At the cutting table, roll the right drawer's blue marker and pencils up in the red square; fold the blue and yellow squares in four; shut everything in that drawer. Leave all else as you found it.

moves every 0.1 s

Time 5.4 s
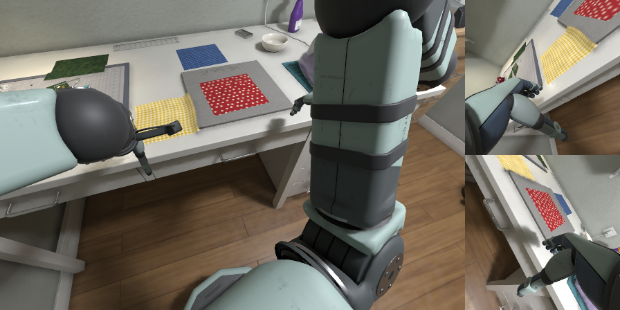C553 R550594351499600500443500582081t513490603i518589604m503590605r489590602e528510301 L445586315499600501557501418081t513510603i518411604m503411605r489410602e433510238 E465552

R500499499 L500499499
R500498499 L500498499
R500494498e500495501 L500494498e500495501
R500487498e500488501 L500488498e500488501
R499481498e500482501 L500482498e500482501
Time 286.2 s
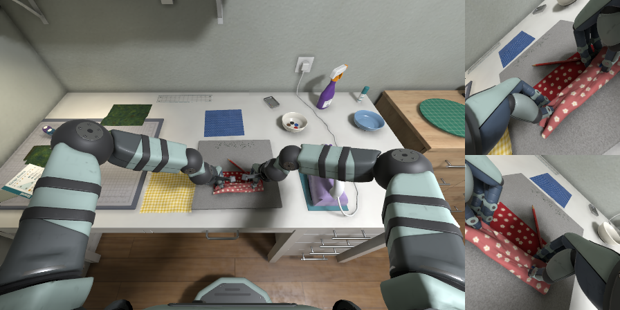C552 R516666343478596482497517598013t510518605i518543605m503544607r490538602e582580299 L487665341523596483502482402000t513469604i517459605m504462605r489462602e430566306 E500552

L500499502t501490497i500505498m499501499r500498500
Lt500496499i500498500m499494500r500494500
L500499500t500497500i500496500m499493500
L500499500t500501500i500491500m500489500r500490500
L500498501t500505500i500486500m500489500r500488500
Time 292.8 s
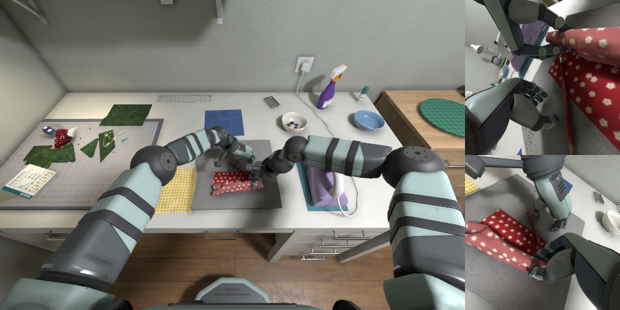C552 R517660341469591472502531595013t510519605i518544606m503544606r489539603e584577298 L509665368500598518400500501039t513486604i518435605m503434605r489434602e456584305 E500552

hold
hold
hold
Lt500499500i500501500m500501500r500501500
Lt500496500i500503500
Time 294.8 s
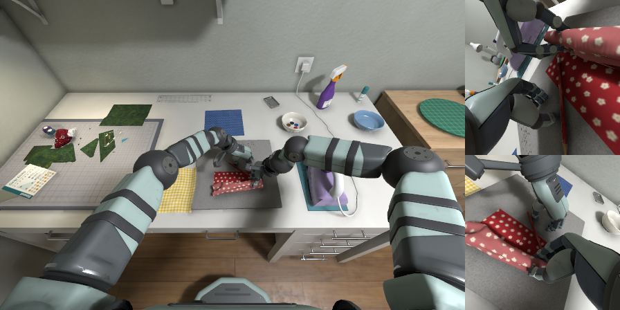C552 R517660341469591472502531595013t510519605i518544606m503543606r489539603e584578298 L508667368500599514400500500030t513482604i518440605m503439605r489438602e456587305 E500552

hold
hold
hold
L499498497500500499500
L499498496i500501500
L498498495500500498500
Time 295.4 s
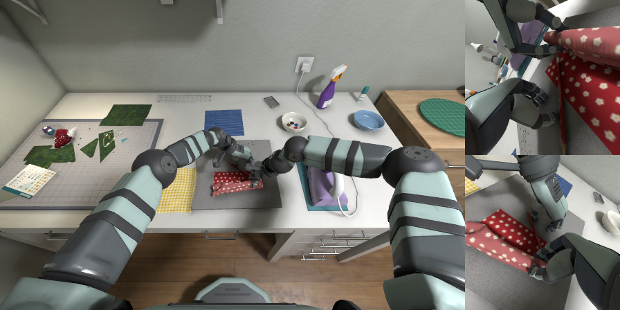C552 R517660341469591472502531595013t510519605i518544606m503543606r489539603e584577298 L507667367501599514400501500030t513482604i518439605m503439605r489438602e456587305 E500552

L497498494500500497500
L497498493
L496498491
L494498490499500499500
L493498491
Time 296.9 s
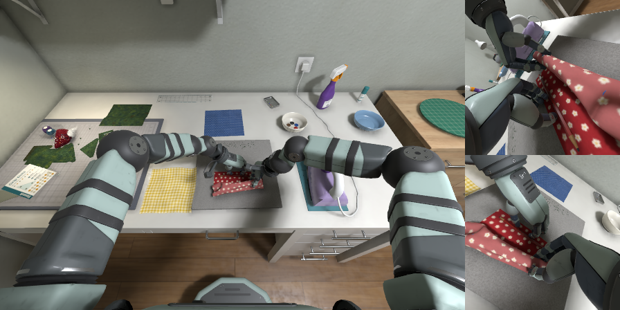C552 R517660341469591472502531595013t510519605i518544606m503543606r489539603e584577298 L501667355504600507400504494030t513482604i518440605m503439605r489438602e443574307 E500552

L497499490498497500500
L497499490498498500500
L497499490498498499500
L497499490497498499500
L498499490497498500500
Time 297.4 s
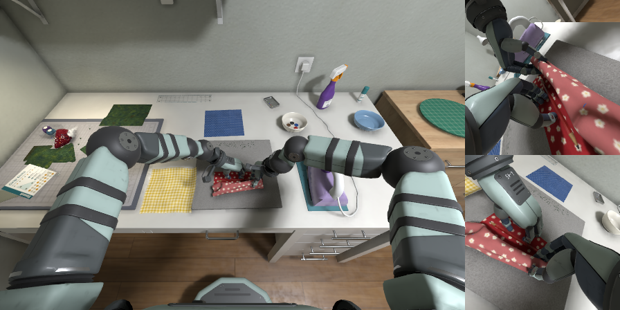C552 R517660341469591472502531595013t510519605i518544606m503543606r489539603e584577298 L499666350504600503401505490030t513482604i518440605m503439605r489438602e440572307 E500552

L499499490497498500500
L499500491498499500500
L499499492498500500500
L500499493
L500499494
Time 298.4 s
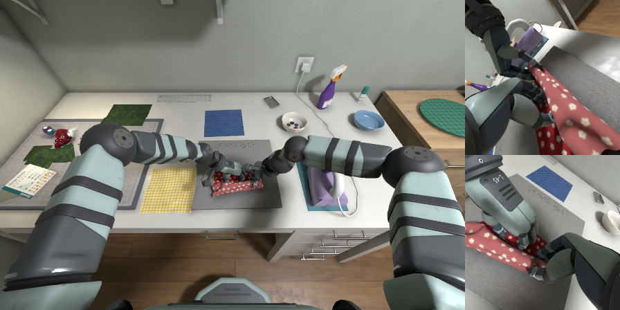C552 R517660341469591472502531595013t510519605i518544606m503543606r489539603e584577298 L499666345504600499401504488030t513482604i518440605m503439605r489438602e439570307 E500552

R500500497499503501500 L499500495
R500500496499504501500 L499500495
R500500496499503501500 L500499495500501500500
R501500496499503501500 L500499495
R500500496499503502500 L500500494499502500500
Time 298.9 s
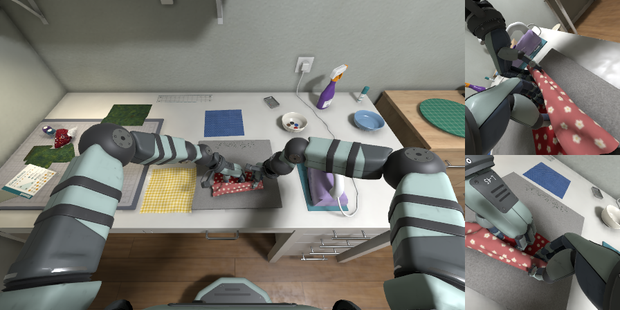C552 R517660339465589472507533594013t510519605i518544606m503543606r489539603e585578298 L499667343505600498401505490030t513482604i518440605m503439605r489438602e439570307 E500552

R500500496499503502500 L499500495
R500501496499503501500 L499500495
hold
R500500498500501500500
R500499499
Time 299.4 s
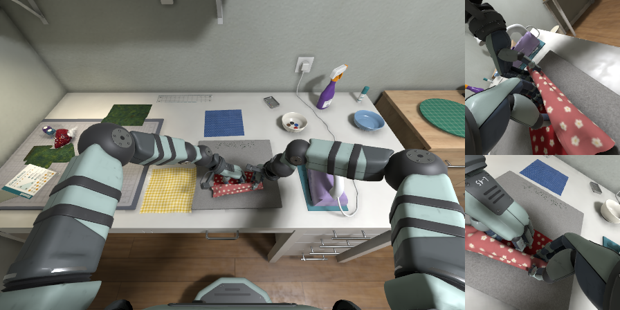C552 R517661338463588472510534594013t510519605i518544606m503543606r489539603e586579297 L499667342505600497401504491030t513482604i518440605m503439605r489438602e438570307 E500552

hold
hold
L500498508502501500500
L500497519504501500500
L500496526506500501500
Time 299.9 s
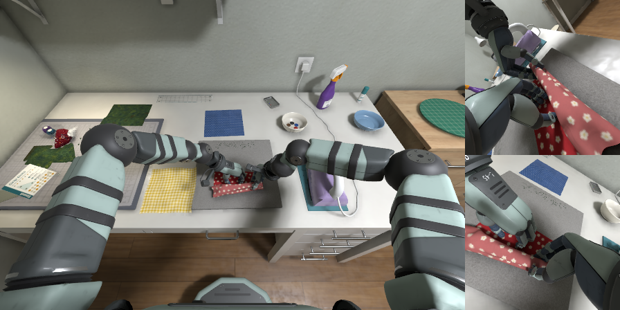C552 R517661338463588472510534594013t510519605i518544606m503543606r489539603e586579298 L499667345505600499400505492030t513482604i518440605m503439605r489438602e440571307 E500552

L500495527507500502500
L499494527507500502500
L498494525507501502500
L498493526508501503500
L498493525508500503500
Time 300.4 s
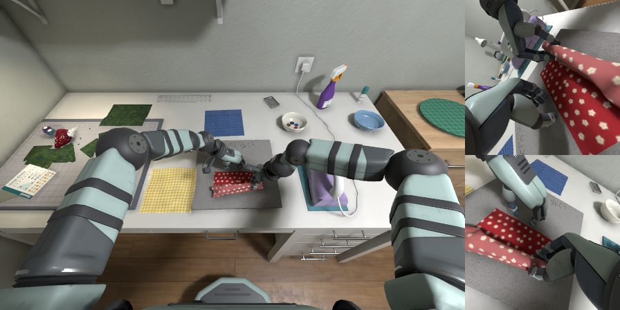C552 R517661338463588472510534594013t510519605i518544606m503543606r489539603e586579297 L499664361501599512400501493030t513482604i518440605m503439605r489438602e445573307 E500552

L498495516505500501500
L499498506
L499499500501500500500
hold
hold
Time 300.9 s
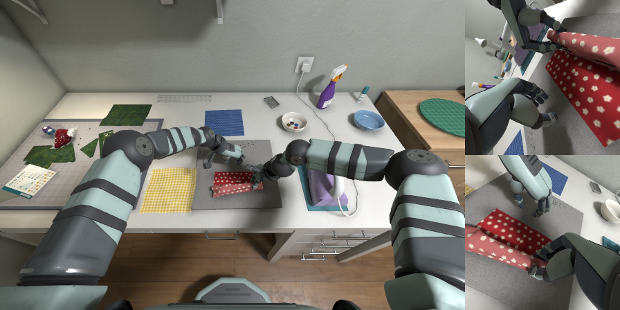C552 R517661338463588472510534594013t510519605i518544606m503543606r489539603e586579297 L498663366499599517400500493030t513482604i518440605m503439605r489438602e446575307 E500552

hold
hold
hold
L499499498
hold
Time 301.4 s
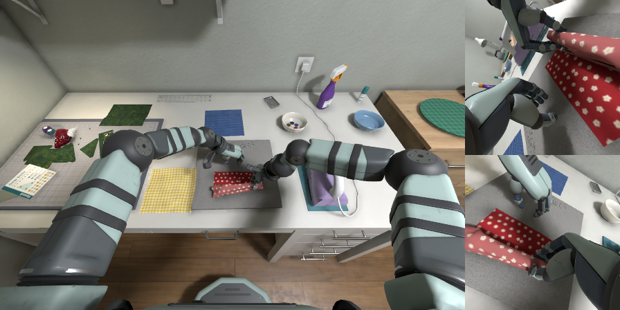C552 R517661338463588472510534594013t510519605i518544606m503543606r489539603e586579297 L498663366499599517400500493030t513482604i518440605m503439605r489438602e446574307 E500552

hold
R499499499499500500500
R499499500497500500500
R499499501496500501500
R499499502495501501500
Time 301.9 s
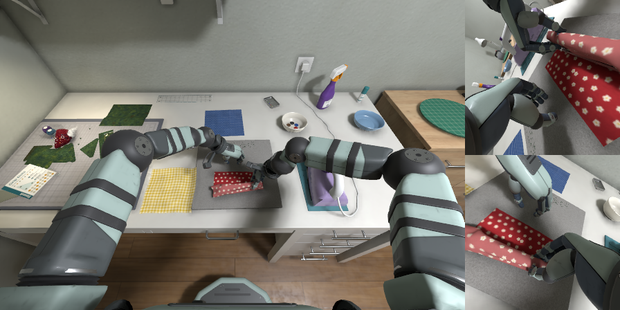C552 R517661339462587469510537592013t510519605i518544606m503543606r489539603e585578298 L498663366499599517400500493030t513482604i518440605m503439605r489438602e446574307 E500552

R499500502494501501500
R499499503493500501500
R500499502493500501500
R500499502493501501500
R500500502493501501500
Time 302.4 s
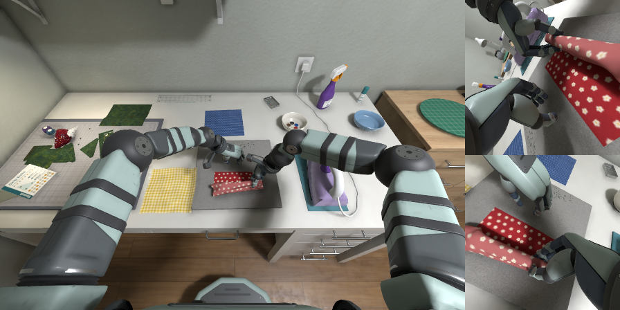C552 R517661340460581458511550586013t510519605i518544606m503543606r489539603e581578300 L498663366499599517400500493030t513482604i518440605m503439605r489438602e446574307 E500552

R499500502493500501500
R499500501493500501500
R500500501493501501500
R500500501493501501500
R500500501493501500500
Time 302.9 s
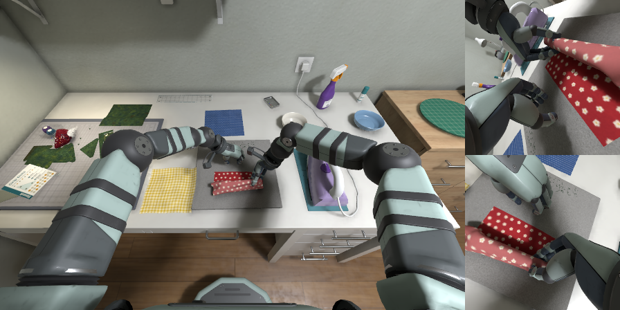C552 R517661341458575449510560579012t510519605i518544606m503543606r489539603e576579302 L498663366499599517400500493030t513482604i518440605m503439605r489438602e446574307 E500552

R500501501493500500500
R499501501493500501500
R500504501494500501500
R500506503496500500500
R499506503500499499500
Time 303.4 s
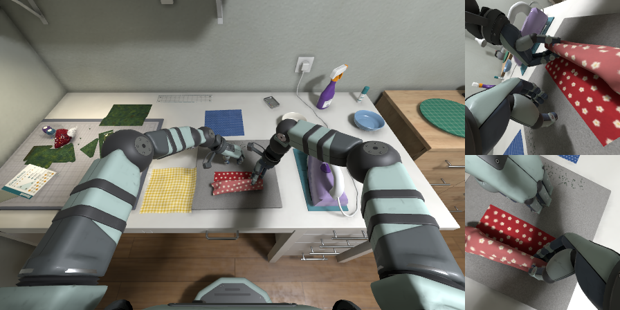C552 R517663343458568440510569572012t510519605i518544606m503543606r489539603e569580304 L498663366499599517400500493030t513482604i518440605m503439605r489438602e446574307 E500552

R499504501504499498500
R500502500506500498500
R501500500507500498500
R500500500508500498500
R500500500508500499500
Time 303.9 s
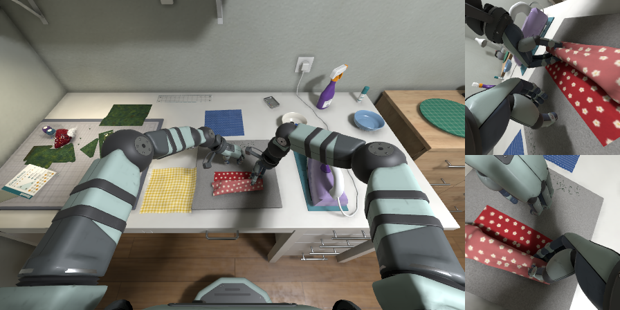C552 R517665344461576449512559580012t510519605i518544606m503543606r489539603e571580303 L498663366499599517400500493030t513482604i518440605m503439605r489438602e446574307 E500552

R500499499507500499500
R499499499507499498500
R499499499507499498500e504502498
R499500499507500498500
R500500500507500498500
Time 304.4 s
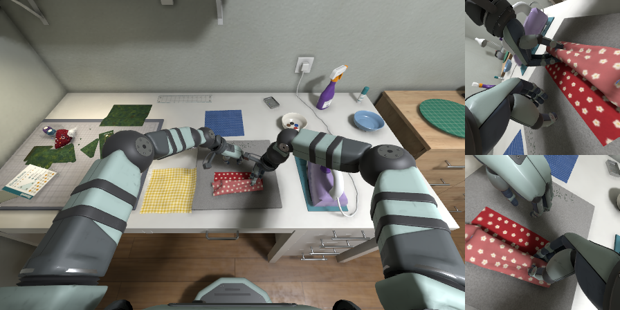C552 R517666345464583459513548587012t510519605i518544606m503543606r489539603e575580302 L498663366499599517400500493030t513482604i518440605m503439605r489438602e446575307 E500552

R500500500507499498500
R500499500507499498500
R499499499507500498500
R499499499507500498500
R500499499507500498500
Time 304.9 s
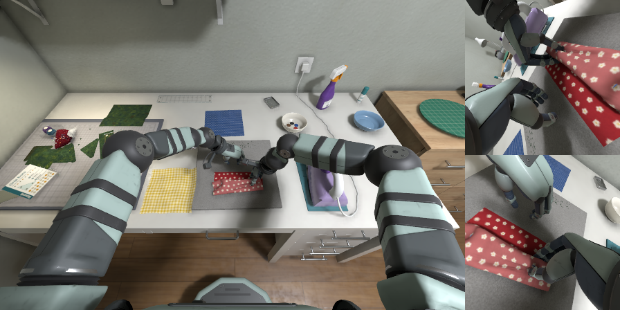C552 R517666345467589469513536592012t510519605i518544606m503543606r489539603e578580301 L498663366499599517400500493030t513482604i518440605m503439605r489438602e446575307 E500552

R500499499507499498500
R500500498507499498500
R499500498507500499500
R499499498507500499500
R500499497507500499500
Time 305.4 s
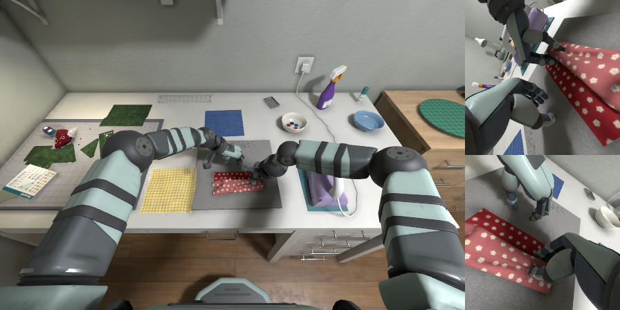C552 R517666345469593481514524596013t510519605i518544606m503544607r489539603e580580300 L498663366499599517400500493030t513482604i518440605m503439605r489438602e446575307 E500552

R500499498506500499500
R500500498505500499500
R499500499504500499500
hold
hold
hold
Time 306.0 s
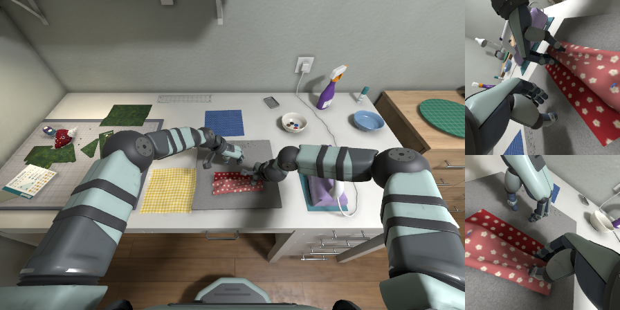C552 R517666345470595487514517597013t510519605i518544606m503544607r489539603e581580300 L498663366499599517400500493030t513482604i518440605m503439605r489438602e446575307 E500552

L499500497499499500500
R500499499499500500500 L500501494498498499500
R500499499499500501500 L500503492498498498500
R500499499499500501500 L500503491497497498500
R500499499498501501500 L501503488496497498500
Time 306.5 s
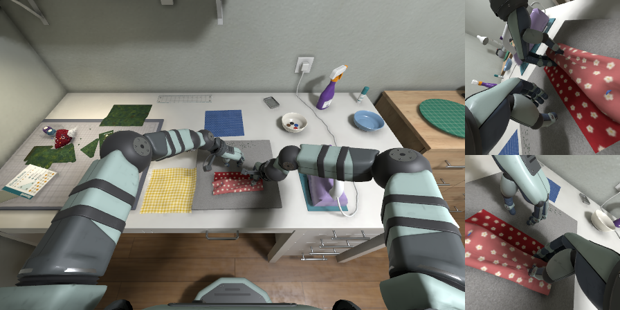C552 R517666345469594486514519597013t510519605i518544606m503544607r489539603e581580299 L498665364501599513401502490030t513482604i518440605m503439605r489438602e445575307 E500552

R500499499498501501500e502506499 L501503486496496498500
R500499499498500502500e501505499 L500503486496496498500
L499503485495496498500
R500499500499500501500 L499502484495497498500
R499500499498501502500 L499502483495498499500e492501500
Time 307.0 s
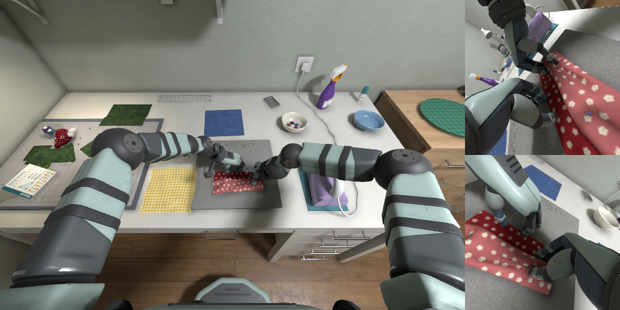C552 R517665345467593483514522597013t510519605i518544606m503544607r489539603e582581299 L499666357503600506401504483030t513482604i518440605m503439605r489438602e441573307 E500552

L500501484496498499500
R500499499499500501500 L500500485497499499500
R500499499499500501500 L499499487
R500499499499500501500 L499499490
L500500494
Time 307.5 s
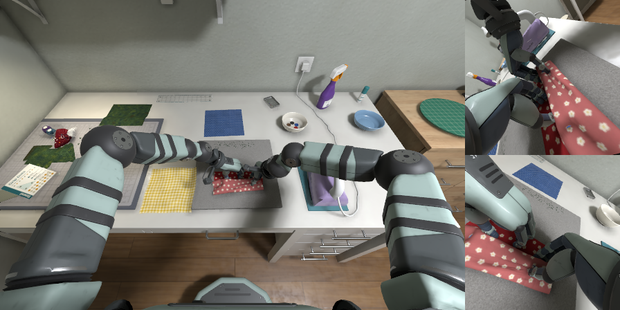C552 R517665345464591481514526596012t510519605i518544606m503544607r489539603e583581299 L499666349505600501402505481030t513482604i518440605m503439605r489438602e438571307 E500552

R500499499
hold
hold
R500499498 L499499498
R500499497499500500500 L499499496
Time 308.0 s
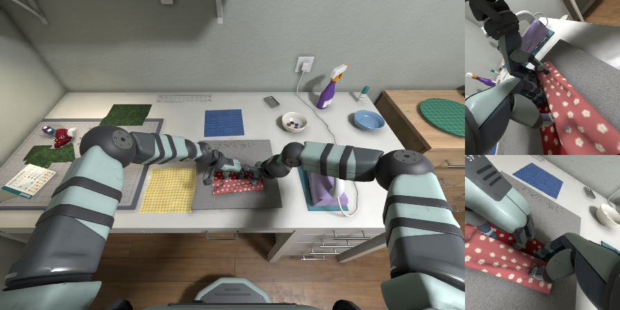C552 R517665345464591481513526596012t510519605i518544606m503544606r489539603e583581299 L499667349505600501402505481030t513482604i518440605m503439605r489438602e438571307 E500552

R500499496 L499499496
R499499495499500500500 L500499495
R499499494499500500500 L500499494
R499499494498500500500 L499499494
R500499494 L499499494
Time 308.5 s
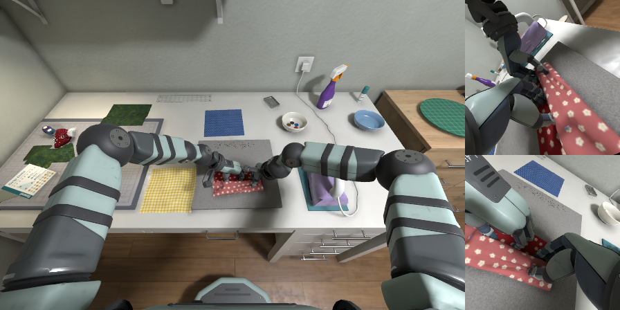C552 R517665343464591478514528595012t510519605i518544606m503544606r489539603e583580299 L499667347505600501402505481030t513482604i518440605m503439605r489438602e437570307 E500552

R500499494499500500500 L500499494
R500499494499500500500 L500499494
R500499495498500500500 L499499494
R500499496 L499500495
R499499497 L500500497
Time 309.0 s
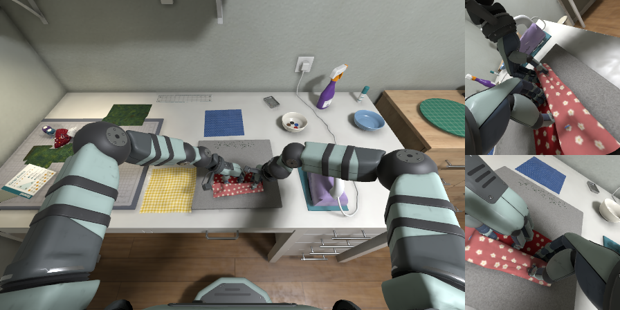C552 R517665341464590476514531594012t510519605i518544606m503544606r489539603e583580299 L498666344505600501402505481030t513482604i518440605m503439605r489438602e437569307 E500552

hold
R500500498 L500499498
hold
hold
hold
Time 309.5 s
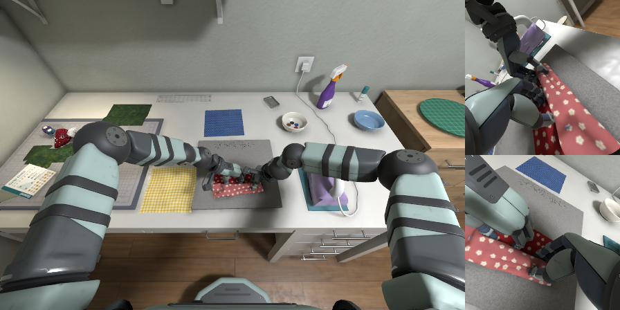C552 R517665340464590476514531594012t510519605i518544606m503544606r489539603e583580298 L499667344505600501402505481030t513482604i518440605m503439605r489438602e437569307 E500552

hold
hold
R499499497 L500499497
R499499495 L500499495
R500499494 L499499494
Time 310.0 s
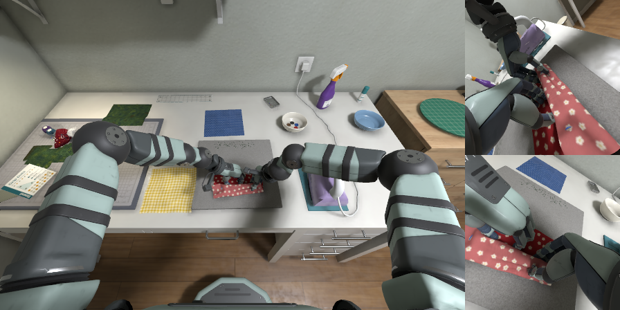C552 R517665339464590476513531594012t510519605i518544606m503544606r489539603e584580298 L499666343505600501402505481030t513482604i518440605m503439605r489438602e437568307 E500552

R500499494 L499499494
R500499494 L500499494
R500499495 L500499495
R500499497 L499500496
L499500498
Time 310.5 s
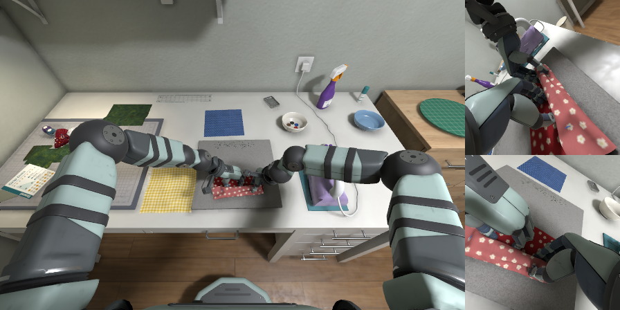C552 R517665337464590476514531594012t510519605i518544606m503544606r489539603e585580298 L499666341505600501402505481030t513482604i518440605m503439605r489438602e436567307 E500552

hold
L500499499
hold
hold
hold
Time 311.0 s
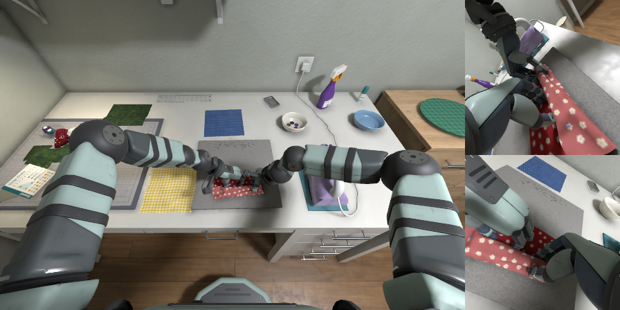C552 R517665337464590476514531594012t510519605i518544606m503544606r489539603e585580298 L499667341505600501402505481030t513482604i518440605m503439605r489438602e436568307 E500552

L500499499
hold
L500499499
hold
hold
R499499498503499498500t503519496i499490497m501495497 L500499499
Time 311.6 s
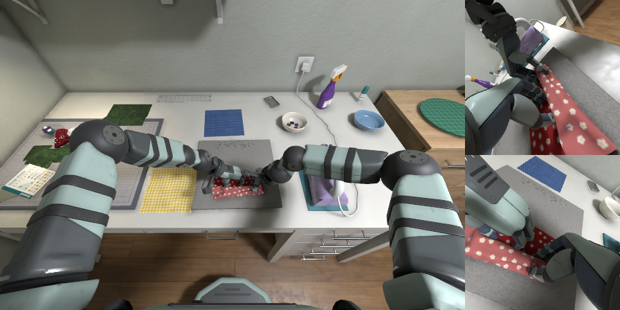C552 R517665337464590476514530594012t510519605i518544606m503544606r489539603e584580298 L499666341505600501402505481030t513482604i518440605m503439605r489438602e436567307 E500552

R499499498505499496500t503516497i499496498m501499498r500504500 L500499500
R499499498506499497500t502509499i499505499m500508500r500511500
R500500497507500498500t502510499i499505500m500504499r500509500 L499499500
R500500497507500499500t503507499i500507499m500507499r500510500
R500499498507500499500t503507499i499502498m501502498r500505500 L500499501
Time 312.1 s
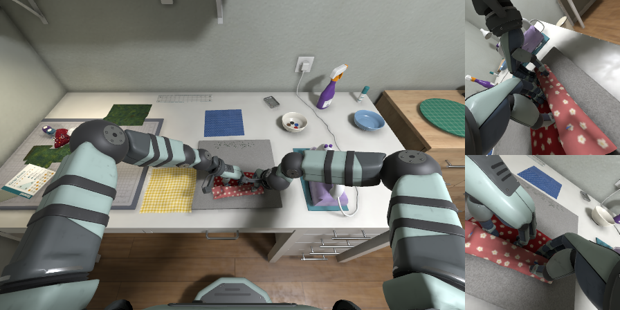C552 R517665337468594487514518597016t511525605i518553606m503553606r489550602e585580298 L499666342505600501402505481030t513482604i518440605m503439605r489438602e436568307 E500552

R500499498507500499500t503503499i499504498m501505498r500506500
R499499499507500499500t502503499i499501498m501502498r500503500 L500500500
R499499499506500499500t502499500i499504499m500505499r500505500
R499498500505500499500t501498500m500503500
R500497500504500499500t501493500i500507500m500504501r500506500
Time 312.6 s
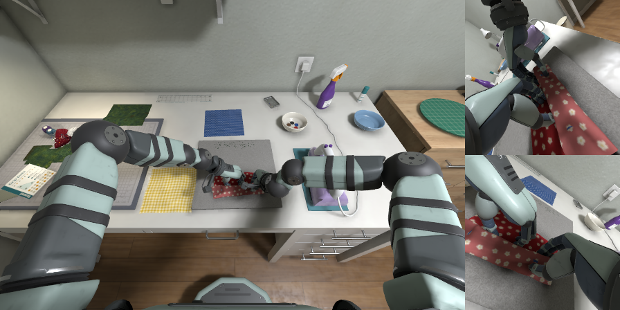C552 R517665337470595497514508599020t514525604i517558604m504558604r489556602e585581298 L499666342505600501402505481030t513482604i518440605m503439605r489438602e437568307 E500552

R500496500503500500500t499491500i501506501m500505501r500507500
R500494499503500500500t499492500i501504501
R499492499503500499500e502500500
R499488498503500499500
R499483496504500499500
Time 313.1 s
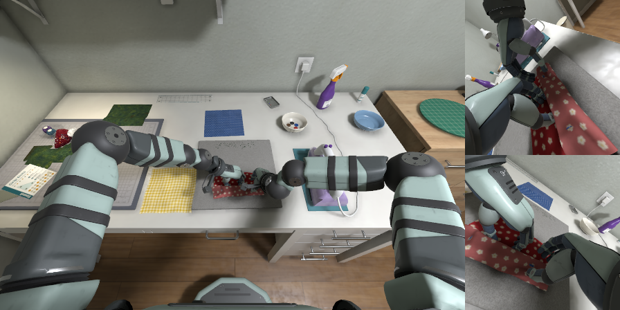C552 R517662338471596502514503599034t513516604i518563605m504562605r489562602e586580297 L499667342505600501402505481030t513482604i518440605m503439605r489438602e437568307 E500552

R500479494507500499500
R499477492509500499500
R499478490509500499500
R499482491509500499500
R499489494
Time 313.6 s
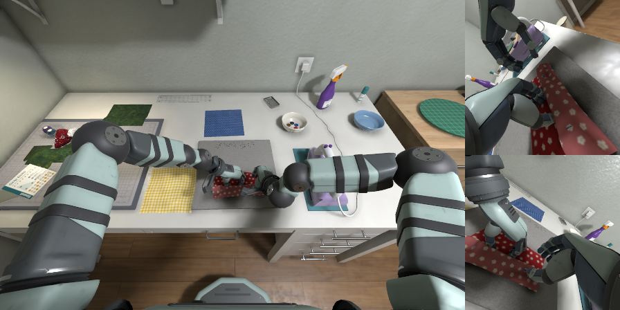C552 R517651334472595517514487598034t513516604i518563605m504563605r489563602e587576297 L499667342505600501402505481030t513482604i518440605m503439605r489438602e437568307 E500552

hold
hold
hold
hold
R501503492503496496500
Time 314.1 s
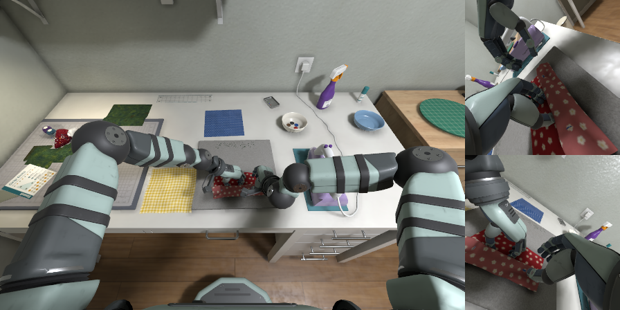C552 R517650334473595517513486598034t513516604i518563605m504563605r489563602e587576297 L499667342505600501402505481030t513482604i518440605m503439605r489438602e437568307 E500552

R502508485507492492500
R502510483508490490500
R501509483508489490500
R500509482508489491500
R500509482507489491500e466469516 L499499500
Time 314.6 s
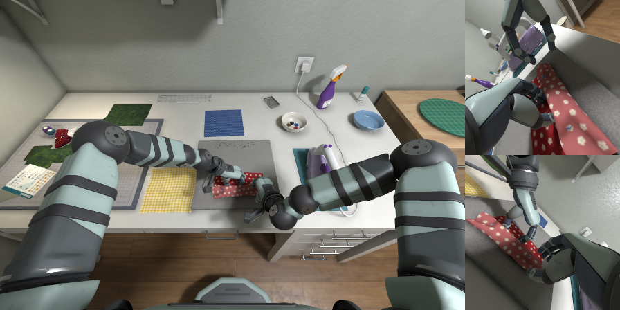C552 R518656325485595527491472596034t513516604i518563605m504563605r489563602e585572298 L499667342505600501402505481030t513482604i518440605m503439605r489438602e436568307 E500552

R500509483507489491500e438462521
R502508485507491492500e420467518
R503504491505495495500e440481509
R502502496502498498500e475496502
R502501498e498502500
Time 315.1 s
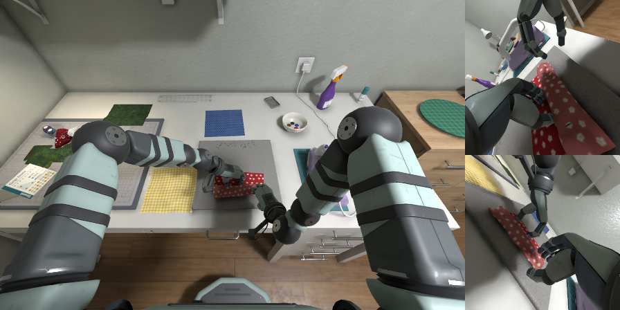C552 R520659321492594533478466591034t513516604i518563605m504563605r489563602e557559305 L499667342505600501402505481030t513482604i518440605m503439605r489438602e438568307 E500552

Re503502500
hold
hold
hold
hold
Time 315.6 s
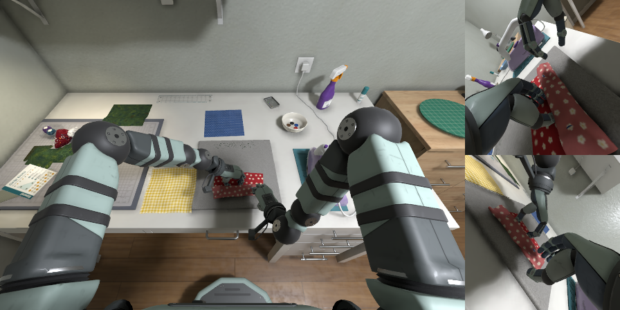C552 R520659321492594533478466591034t513516604i518563605m504563605r489563602e556560305 L499667342505600501402505481030t513482604i518440605m503439605r489438602e437568307 E500552

Rt501501500i500502501
Rt519510500i501513500m500508502r500503500
Rt538528491i502532495m499529502r500510501
Rt543545477i504548482m500547494r498536496
Rt525554464i504544477m500551484r497549486
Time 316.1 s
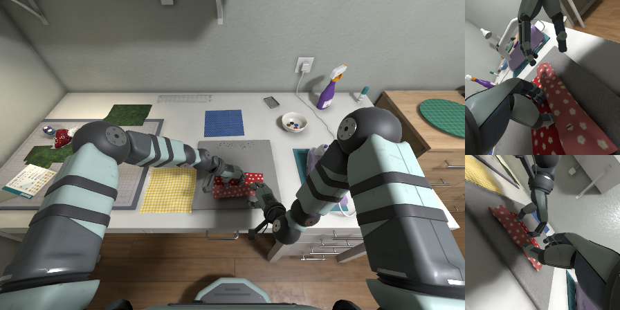C552 R520659321492594533478466591041t556547593i520602597m503598606r488585603e556560305 L499667342505600501402505481030t513482604i518440605m503439605r489438602e437568307 E500552

Rt498549464i502523485m501535483r497542483
Rt489531477i501509492
Rt491514489i501504495m500509492r499508493
Rt494505497m500507493r499507493
Rm500505495 L500499501
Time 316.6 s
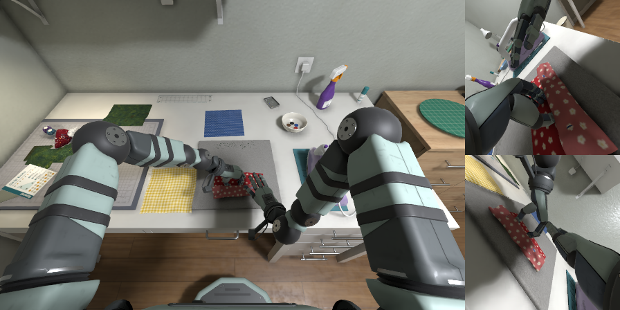C552 R520659321492594533478466591025t549586563i523619582m504628587r485620584e556560305 L499667342505600501402505481030t513482604i518440605m503439605r489438602e437568307 E500552

Rt497501500 L500499506
Rr500501499 L500498512
L500497516
L498496519501501501500
L492493521503501502500
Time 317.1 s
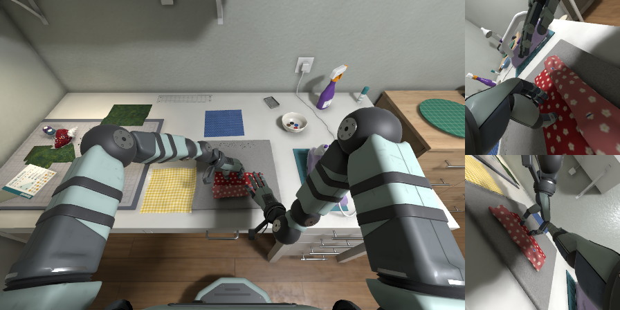C552 R520659321492594533478466591025t547587563i523620581m504629586r485622582e556560305 L499666350504600501402504482030t513482604i518440605m503439605r489438602e439571307 E500552

L487490521505502503500
L481487520505502503500
R499500497500500501500 L478487519505502503500
R498500496501500503500 L477490516505502502500
R496500496501501506500 L477492514504501501500
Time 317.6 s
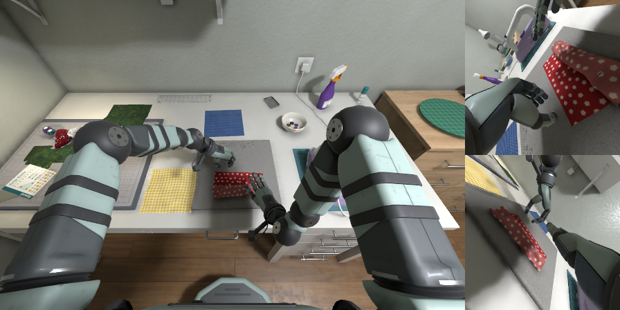C552 R519659320489594534479465591025t547587563i523620581m504629586r485622582e551559305 L488660361499599510401501486030t513482604i518440605m503439605r489438602e437568307 E500552

R492500495502502508500 L475493513503500501500
R489502495502502510500 L474493512503499501500
R486503496502503512500 L475493511503499501500
R482504498502505512500 L474494509502498500500
R478507500503506512500 L475496507502498500500
